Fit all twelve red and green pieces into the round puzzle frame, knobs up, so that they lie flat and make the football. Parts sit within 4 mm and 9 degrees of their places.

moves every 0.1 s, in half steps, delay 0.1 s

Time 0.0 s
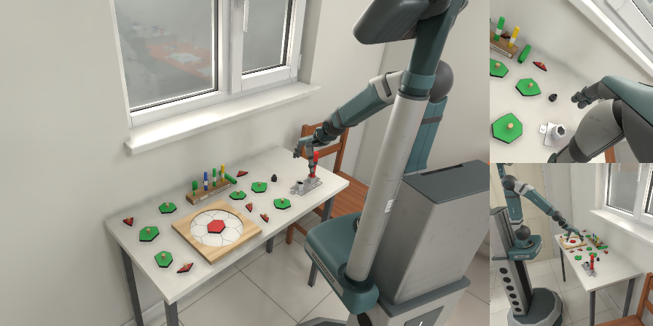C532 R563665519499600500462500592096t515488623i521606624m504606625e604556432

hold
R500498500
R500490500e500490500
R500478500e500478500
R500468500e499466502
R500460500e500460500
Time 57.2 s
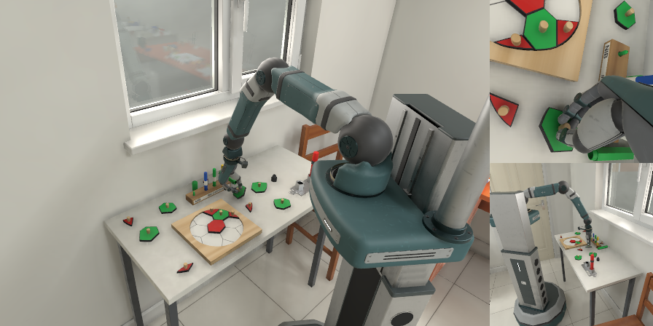C532 R501705529553581525420557481005t515536624i524555625m507556625e523572483

R504502493480404486500
R506502494479406490500
R506502494476410493500
R504504496476418496500
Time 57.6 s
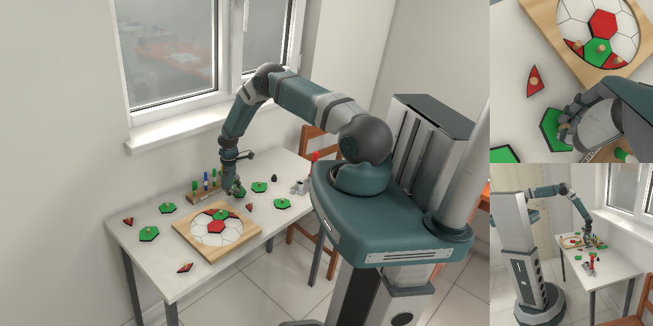C532 R501705528535581546460558429005t515536624i524555625m507556625e522576483

R504506499482438499500
R504508499486458500500
R503512500492478500500
R500516503
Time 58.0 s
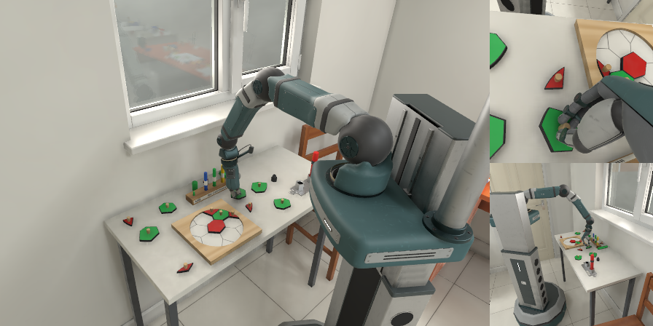C532 R501706528515588546500546411005t515536624i524555625m507556625e522579483

R500516503
R501510504
R501506501
R500504500
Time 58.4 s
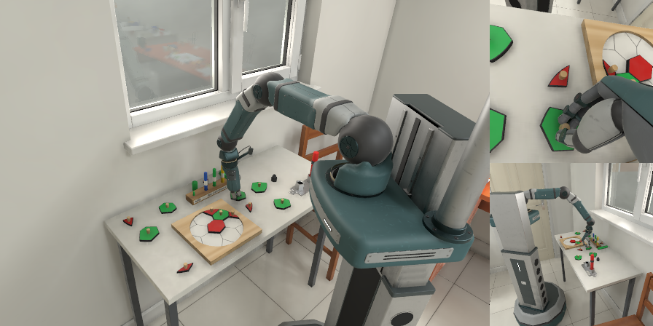C532 R501709529513588545503545411006t516534624i524555625m507556625e522582484

hold
hold
Rt500504499m500499500
R500500500t500501500i500499500m500499500
R500500503t500499500i500501500m500501500
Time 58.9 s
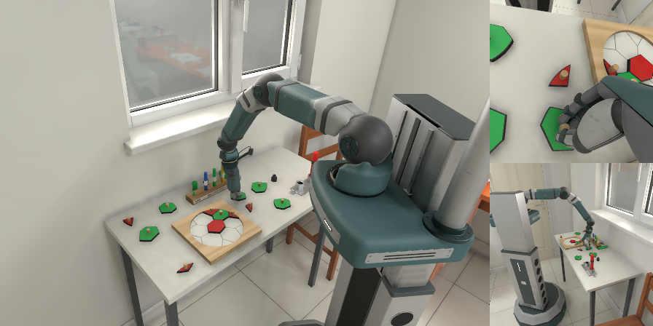C532 R501709529513588545502545411006t516534625i524555625m507555625e522583484

Rt500497500i500504500m500504500
R501496504t500495500i500506500m500506500
R501490504501504501500t500491500i501513500m500512501
R500484503506514500500t500495499i500509500m500509500
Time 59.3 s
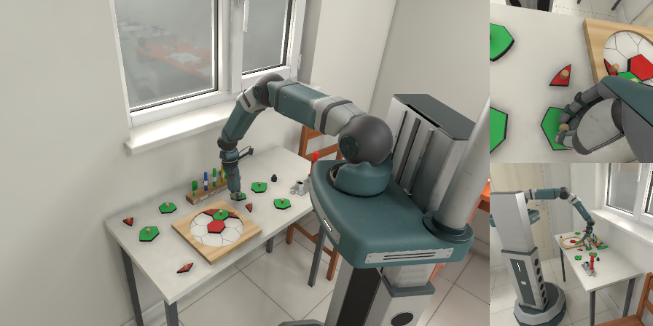C532 R501709529513588545502545411012t516531625i524558625m507558625e522583484

R497480500511528500500m500506500
R494482500518550501500
R494486500524570504500
R494490500527584510500
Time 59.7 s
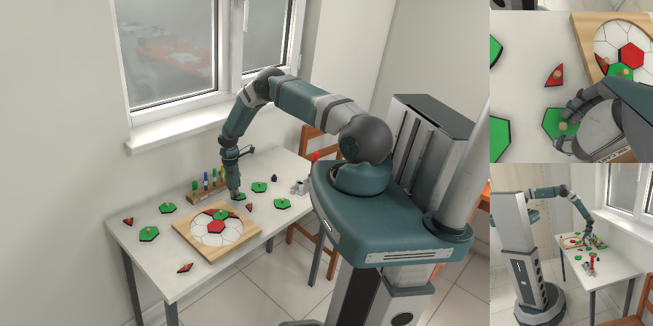C532 R501706530523585548484552416026t516526624i524567625m507567625e522578484

R496492501525592514500
R496494504523596517500
R496494507520596523500
R499498507518596527500
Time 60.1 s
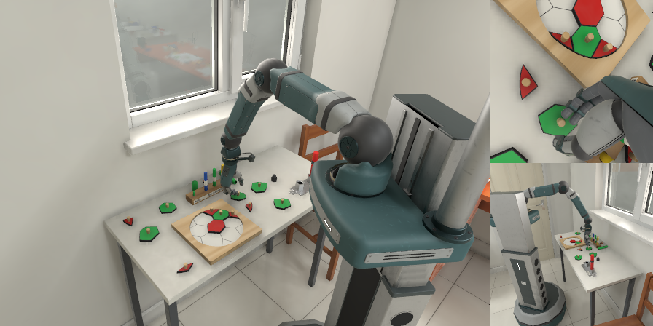C532 R501704530543580543440561448026t516526624i524567625m507567625e523572483

R500498506515596530500
R501498504511596534500
R503498506510596538500
R504500507508596542500
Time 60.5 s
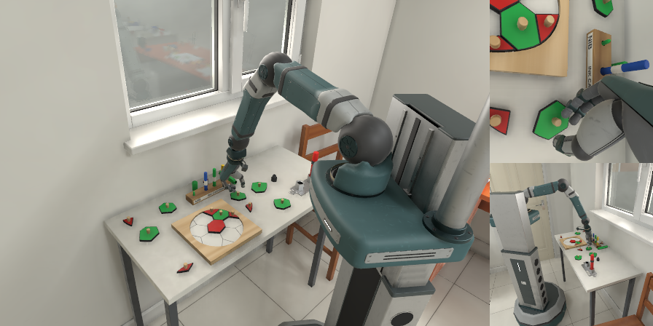C532 R501703530548586516412545517026t516526624i524567625m507567625e526568484

R507502504507592547500
R508502503506582545500
R508504503503570542500
R506506503501550533500
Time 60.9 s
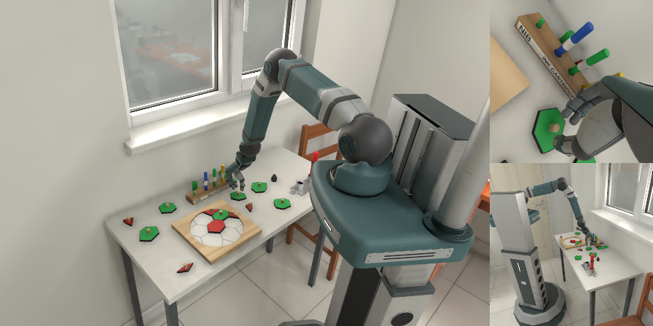C532 R502704531521598497433517572026t516526624i524567625m507567625e529566485

R504506501500530520500
R503504500500514508500
hold
hold
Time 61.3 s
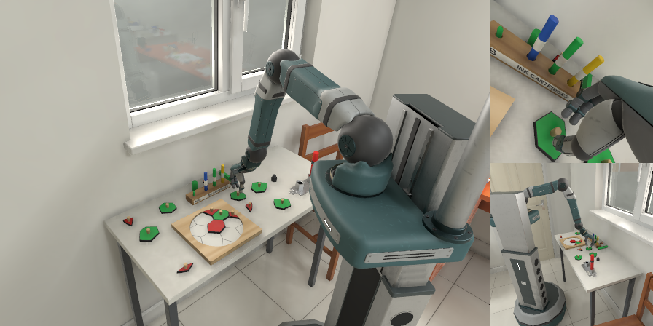C532 R502705531504600494452507587026t516526624i524567625m507567625e530567487

R500500500500500500500
hold
Rt499503500i500496500m500496500
R500504494500498500500
R499508493501496499500i500495500m500496500
R500512494t500503500i500495500m500496500
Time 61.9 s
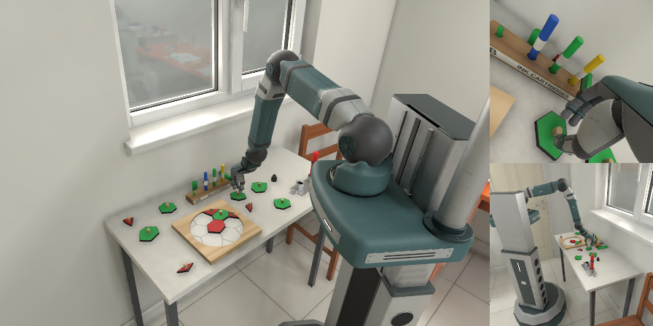C532 R502706530504600494452507587021t515528624i524564625m507564625e530567487

R500516497i500495500m500496500
R500516497i500495500m500496500
R499514499t500503501i499495500m500496500
R500510500i499495500m500496500
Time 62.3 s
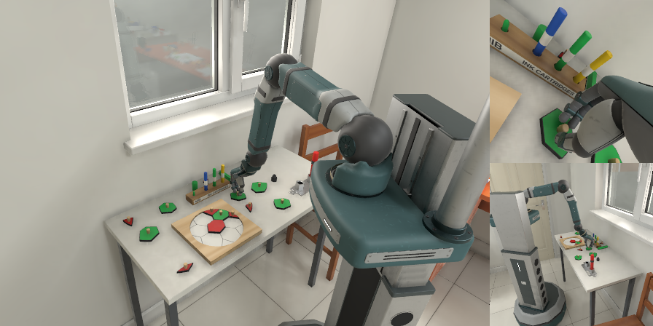C532 R502709530504600494451507587013t515531624i524558625m507560625e530570487

Rt500503500i500495500m500496500
Rt500505500i500495500m500495500
Rt500506500i500495500m500495500
Rt500501500i500499500m499500500
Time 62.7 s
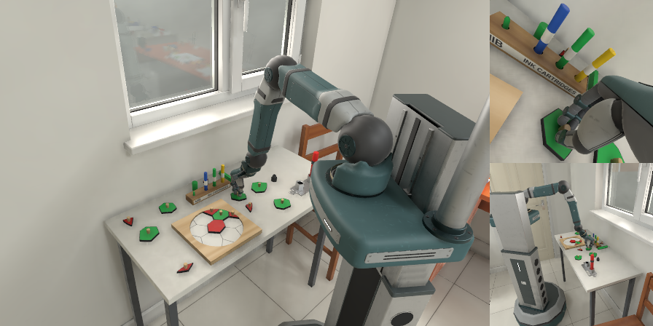C532 R502710530504600494451507587006t515533625i524553626m507555625e530571487

R500496497t500504499i499498499m499499499
R500484492500498500500t500504498
R499466482t500507498i499496499m500495499
R496452448500494500500
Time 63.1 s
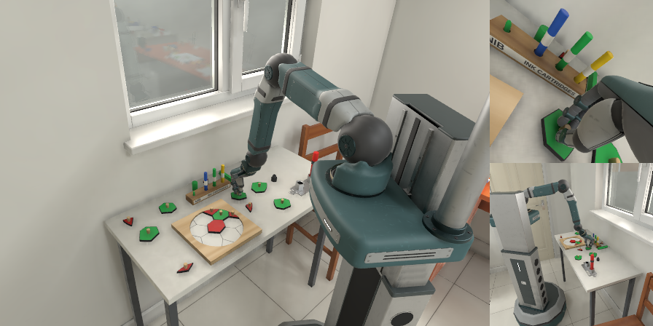C532 R502707529504600495450507586005t515534625i524552626m506556625e530569487

R490448411501490501500
R488456380501484501500
R486470364501482501500
R486486364500480503500
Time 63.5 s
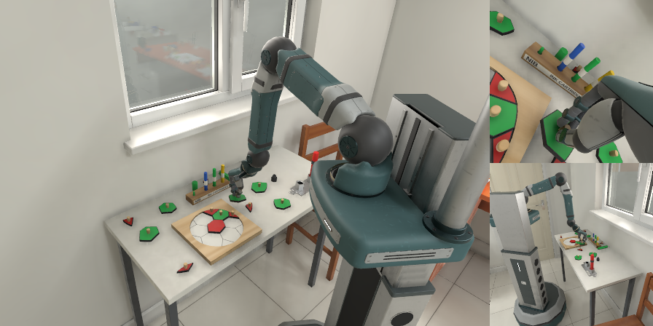C532 R500697509504600496443505582004t515534625i524551626m506555626e526557481

R488500377500480503500
R489510409500484503500
R493516445499490501500
R494512475
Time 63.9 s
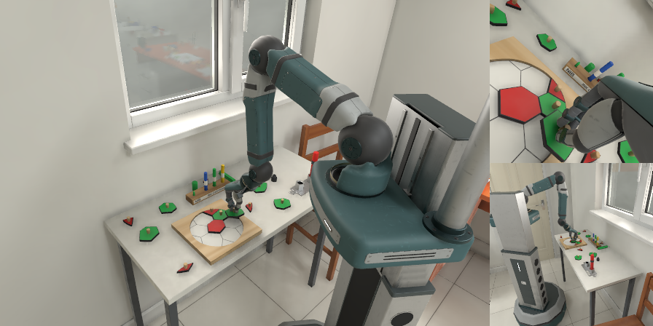C532 R498698487502600498433503574004t515534625i524551626m506555626e517556473

hold
R497500497
hold
R500500500501500501500
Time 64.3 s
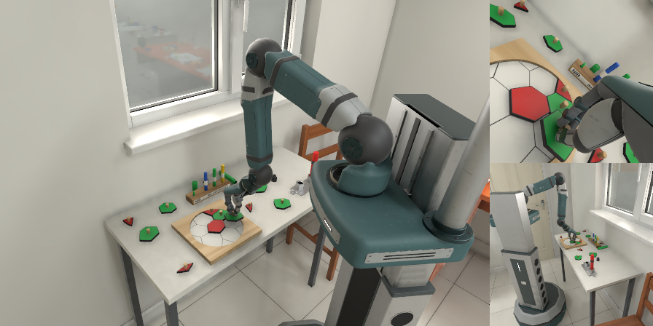C532 R498699485502600497432504573004t515534625i524551626m506555626e515557472

R499502499506500506500
R499506499508498509500
R499512499507498507500
R500518500
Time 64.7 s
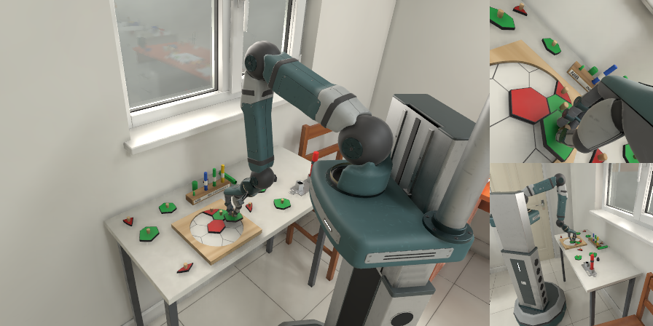C532 R497700485498600501432498573004t515534625i524551626m506555626e515559472

R499522501501500501500
R500524500
R500516500
R500508500
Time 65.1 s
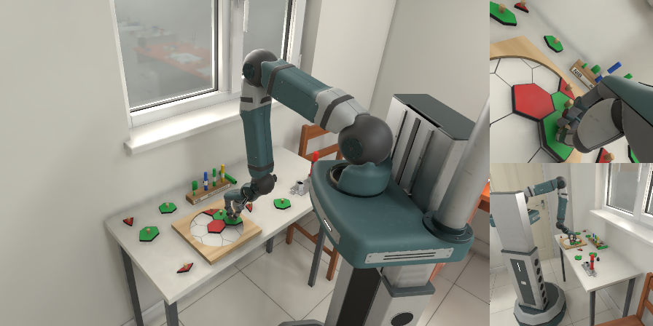C532 R497704485497600502432497573004t515534625i524551626m506555626e514564474

R499504499
R497504497
R497504500
R499506501
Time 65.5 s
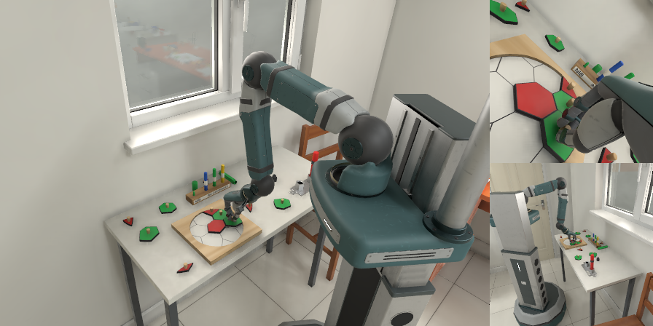C532 R497705485497600502432497573003t514534625i524550626m506555626e513566474

R497508503
R497506503501498499500t502506499i500499500m500496498
hold
hold
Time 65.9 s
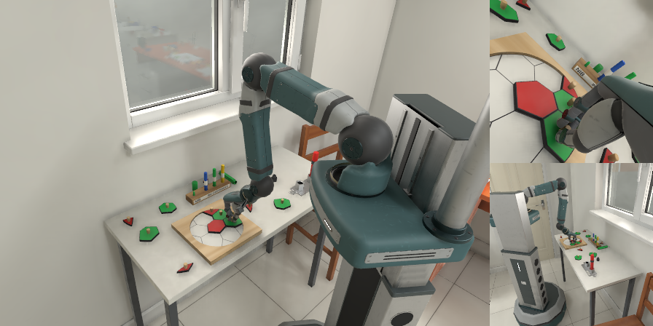C532 R497706486498600502431497572004t515534625i524550626m506555626e513567474

hold
R501500501t500505499m500497498
Rt500502500i500499500m500499500
Rt500499500i500501500m500501500
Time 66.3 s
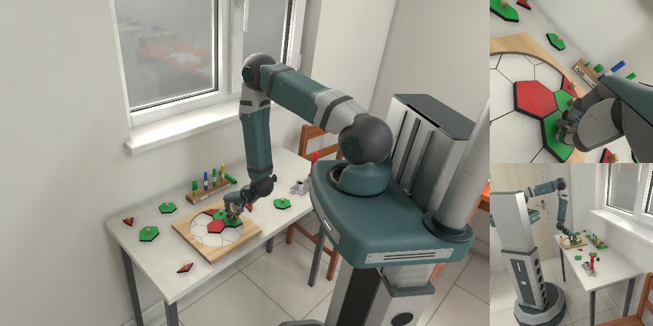C532 R497706486498600503431497572004t515534625i524550626m507555626e513567474

R500498500t500497500i500504501m500503500
R500496500t500495499i501507501m500505499
R500490500t500488499i500521499m500514499
R501474504t500492499i500519500m500511499
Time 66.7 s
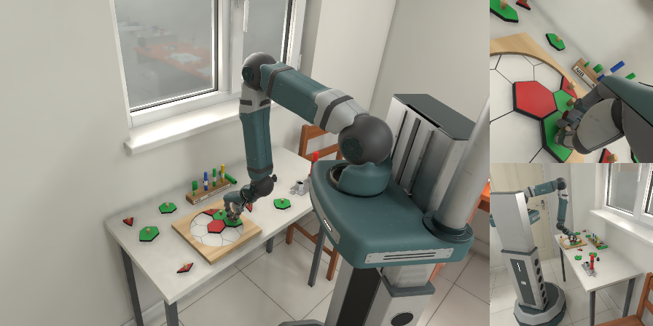C532 R497706486498600503431497572010t515530625i524552626m507559626e513567474

R506460511500502497500t500497500i500514500m500507500
R521456533500504492500i500505499
R535462558501504487500i500500499
R549486581501504484500t500502500
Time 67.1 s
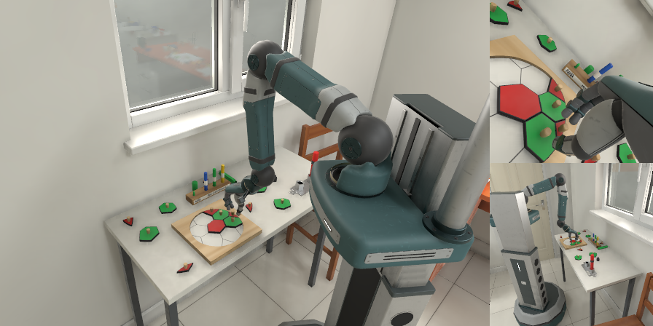C532 R500698491502600503432499573028t515525625i524568626m507568626e517559474

R555512589501504482500
R551530582500502483500
R544536567499502487500
R531532545500502492500
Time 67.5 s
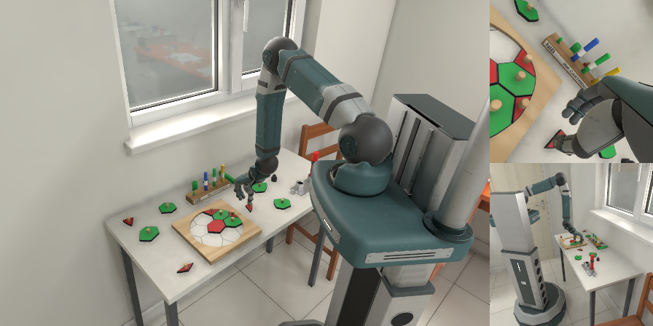C532 R510701507513599503434507575027t515526625i524568625m507568626e527557481

R518524527500500494500
R508512511
hold
hold
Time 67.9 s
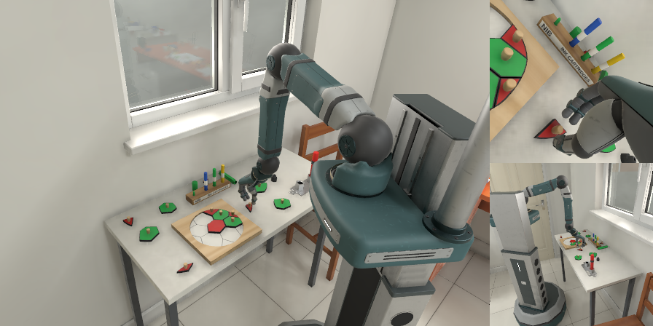C532 R514705512517599502434509575026t515526625i524568625m507568626e530562485

hold
R500506500t500506500i500496501m500494500
R500512500
R500518500i500496500m500494500
R500518500t500505500i500493500m500494500
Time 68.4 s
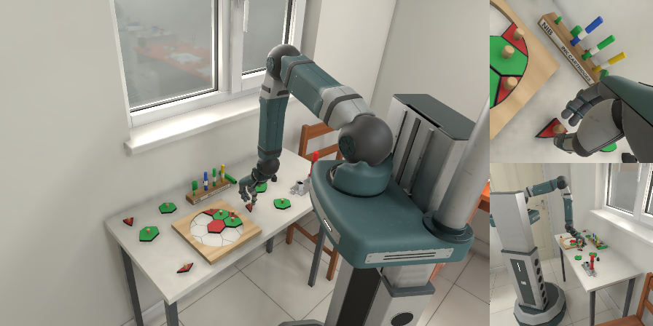C532 R514706512517599502435509575020t515530625i524565626m507564626e530563486

R501514499t500505500i500493500m500494500
R500510500t500505500i500494500m500494500
Rt500505499i500493499m500494499
Rt500500499i500493499
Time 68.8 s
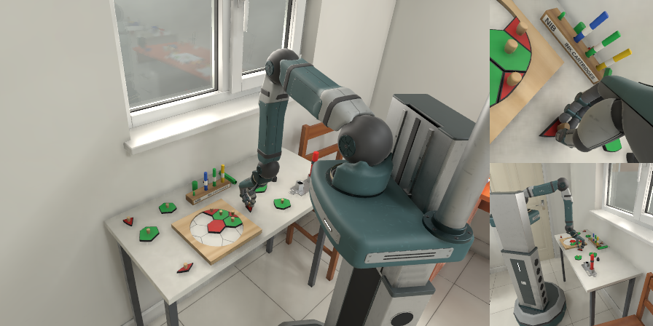C532 R514709512517599502435509575008t515535625i524558626m507557626e530566486

Rt500504499i500498499m500498499
Rt500506498
hold
R500500500499502501500
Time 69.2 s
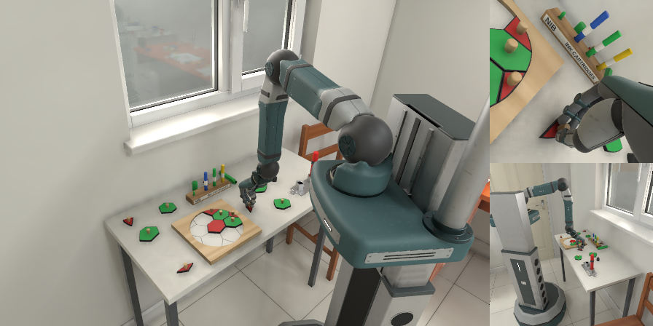C532 R514710512517599502435509575005t515535625i524556625m507555626e530567486

R501498501496514507500t500504499i499498500
R503498503491526511500
R503500503490532516500
R503498503490532516500
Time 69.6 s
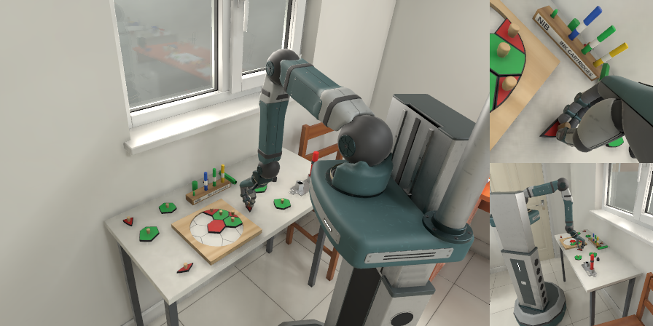C532 R514709512512599498442509581005t515536624i524557626m507556626e531566487

R501488496
R499474484499504504500
R490464459501494501500
R482462431501486501500
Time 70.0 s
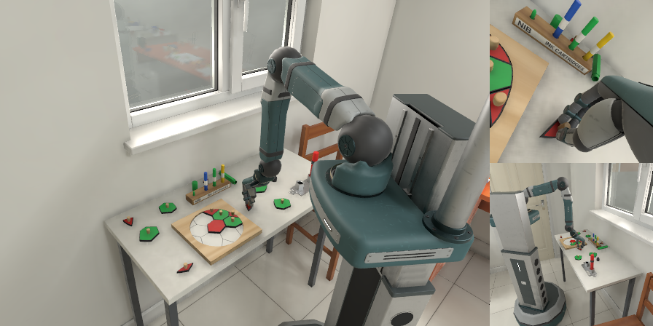C532 R514707511504600492453509588005t515536624i524557626m507556626e531564486

R473468402503478500500
R471478385504474501500
R471492388503474503500
R475502404501478501500
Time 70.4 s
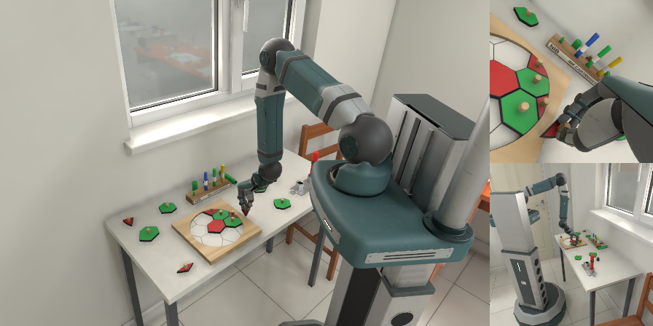C532 R509700493504600495441506580005t515536624i524557626m507556626e523558479

R480510432501484501500
R487514459500490500500
R493512479
R496504493499498501500
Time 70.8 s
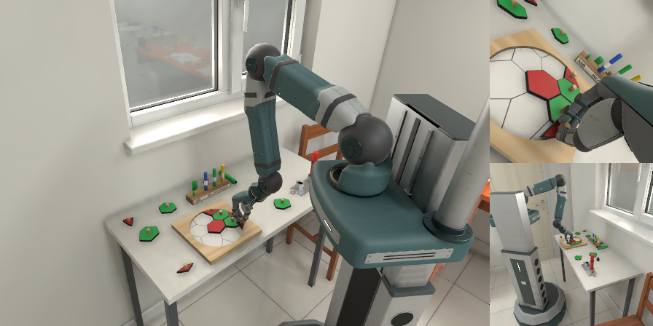C532 R506702478504600497431505573005t515536624i524557626m507556626e515561473

hold
hold
R500502500
R499504499
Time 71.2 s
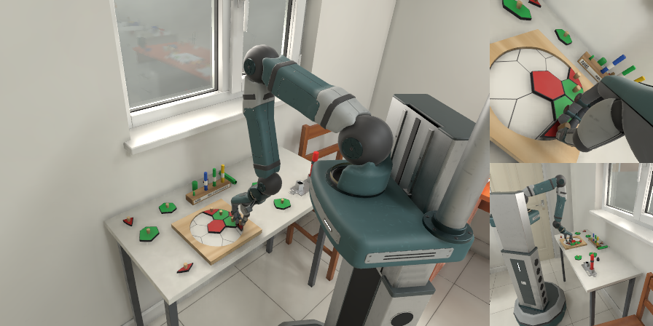C532 R505702477504600497431505572005t515536624i524557626m507556626e514562473

R499508499
R500512500
R501514501
R501516501
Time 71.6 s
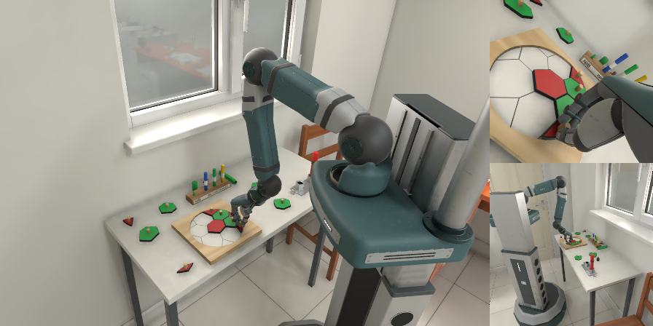C532 R505704477504600497431505572005t515536624i524557626m507556626e514563473

R500512500500498500500
R500508500501498499500
R500504503
R500504503
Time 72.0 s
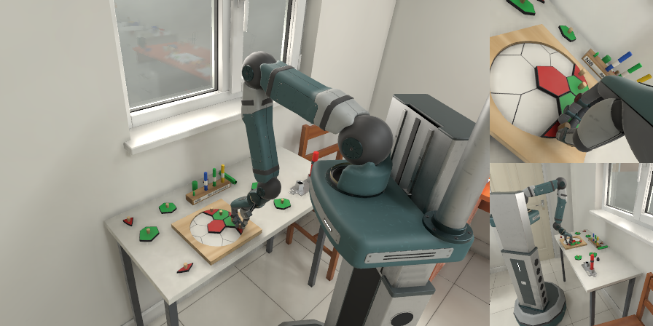C532 R505707477504600497430505571005t515536624i524557626m507556626e513566474

Rt501504499i499497499m499498499
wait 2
R500500500t501502500i500499500m500499500
R500498500t499500500i501500500m501500500
Rt500498500i500502500m501503500
Rt500496500i500504500m500505500
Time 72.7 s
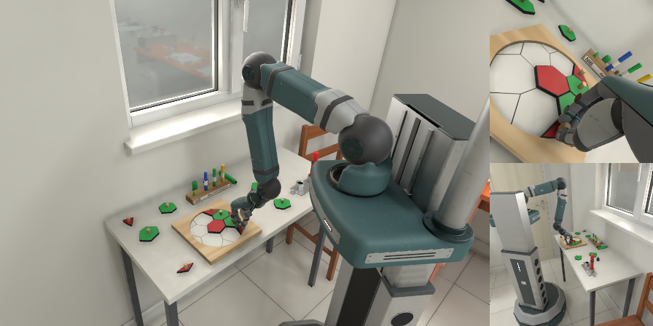C532 R505707477504600497430505571006t515536625i524557626m506556626e513566474

R500496500t500489500i501512500m500512500
R500490500500498500500t500491500i500510500
R494472500t500494500m500507500
R483458500500496500500t500499500i499502500
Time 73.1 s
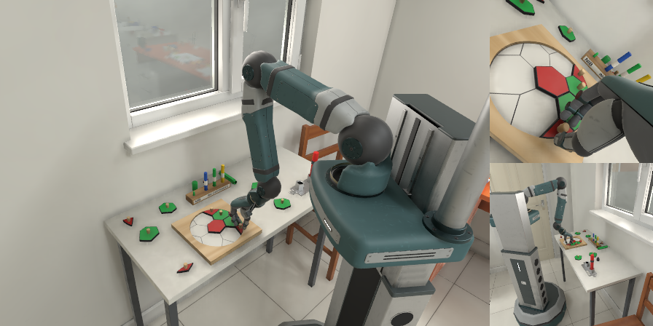C532 R505706477504600497430505571023t515527625i524566626m507566625e513565474

R446460494499488499500
R407470491496480496500
R377482490494476494500
R366492487494476494500
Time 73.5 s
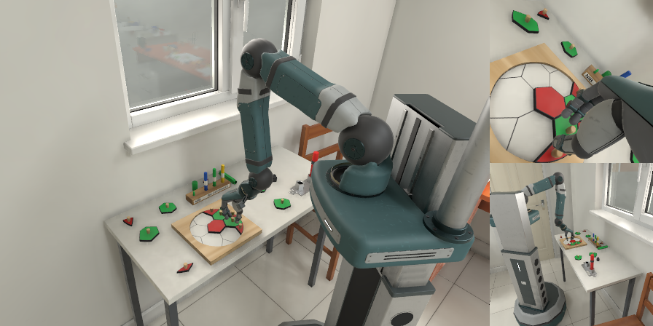C532 R495698477506600497424507565027t515526625i524568626m507568626e511556467

R363498487494478494500
R364500485494480494500
R363502484496482496500
R363504484496484496500
